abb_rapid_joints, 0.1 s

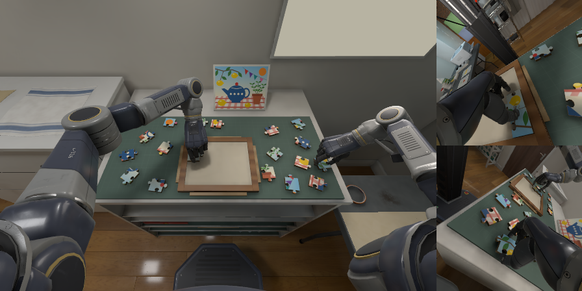R joints 67 68 -82 54 104 -96 -108, 443 -406 26, 0 3 -100, -8 100 3, 27, tips 15 18 124, 15 75 125, 6 44 69, -10 41 61, -22 40 55. L joints 10 77 -92 44 108 -108 -135, 475 92 47, -3 0 -100, 99 13 -3, 32, tips 15 -15 124, 15 -79 125, 6 -44 74, -10 -41 64, -22 -40 58. Torso joints 615. Base. Head 0 54. Camera 108 -2 606, 59 0 -81, 0 -100 0
T_ROB_R: MoveAbsJ [67.1,67.8,-82.1,54.2,104.2,-95.5,-108.2], vmax, fine, tool0;
T_ROB_R: g_MoveTo 26.7;
T_ROB_R: Set_thumb [15.1,17.6,124.0];
T_ROB_R: Set_index [15.0,75.0,125.0];
T_ROB_R: Set_middle [6.3,43.6,68.7];
T_ROB_R: Set_ring [-9.6,40.8,61.3];
T_ROB_R: Set_little [-21.6,40.3,55.1];
T_ROB_L: MoveAbsJ [10.0,76.6,-91.9,44.5,108.3,-107.6,-135.3], vmax, fine, tool0;
T_ROB_L: g_MoveTo 31.7;
T_ROB_L: Set_thumb [14.9,-14.6,124.1];
T_ROB_L: Set_index [15.3,-78.6,125.3];
T_ROB_L: Set_middle [6.0,-43.8,74.1];
T_ROB_L: Set_ring [-9.8,-41.5,64.3];
T_ROB_L: Set_little [-22.0,-39.9,58.4];
Set_torso [614.6];
Set_base [0.0,0.0,0.0];
Set_head [-0.1,54.0];

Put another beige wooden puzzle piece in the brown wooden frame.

T_ROB_R: MoveAbsJ [67.5,69.5,-82.3,56.0,105.8,-96.0,-106.4], vmax, fine, tool0;
T_ROB_R: g_MoveTo 11.9;
T_ROB_R: Set_thumb [15.1,21.7,123.5];
T_ROB_R: Set_index [15.4,71.0,124.5];
T_ROB_R: Set_middle [6.3,43.6,69.2];
T_ROB_R: Set_ring [-9.7,40.5,62.0];
T_ROB_R: Set_little [-21.4,40.4,54.9];
T_ROB_L: MoveAbsJ [10.9,77.2,-91.5,45.8,108.5,-108.3,-134.5], vmax, fine, tool0;
T_ROB_L: g_MoveTo 32.1;
T_ROB_L: Set_thumb [15.3,-14.6,124.1];
T_ROB_L: Set_index [15.3,-78.8,125.3];
T_ROB_L: Set_middle [6.0,-43.9,74.4];
T_ROB_L: Set_ring [-9.8,-40.4,64.9];
T_ROB_L: Set_little [-21.9,-39.9,58.5];
Set_base [-0.2,0.1,0.0];
